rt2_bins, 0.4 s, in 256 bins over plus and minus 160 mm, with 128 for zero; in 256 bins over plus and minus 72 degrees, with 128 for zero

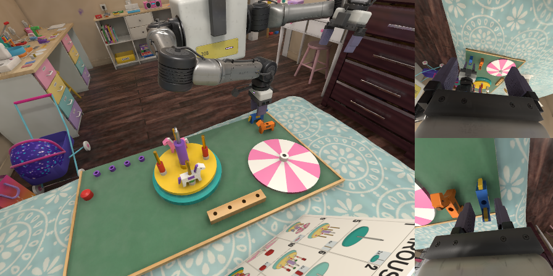R 375 51 77, 0 0 -100, -100 7 0, 40. L 419 321 290, 1 -24 -97, 100 4 0, 94. Base. Camera 926 -345 542, -70 20 -68, 36 93 -9

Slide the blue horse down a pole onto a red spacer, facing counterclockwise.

0 127 126 107 128 128 128 178 128 128 128 128 128 128 0 128 128 128
